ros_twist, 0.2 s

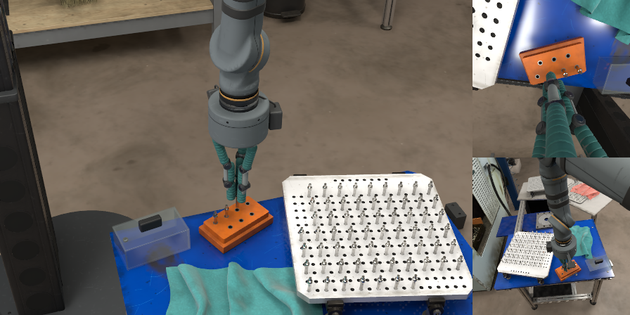R 307 -380 72, 0 1 -100, -59 -81 0, 7. Base. Camera 33 -1279 900, 23 75 -62, 96 -28 1

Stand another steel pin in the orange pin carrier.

twist: {linear: {x: 0.000, y: 0.005, z: -0.016}, angular: {x: 0.00, y: 0.00, z: 0.00}}
gripper: {position: 0.000}
cmd_vel: {linear: {x: 0.000, y: 0.000}, angular: {z: 0.00}}
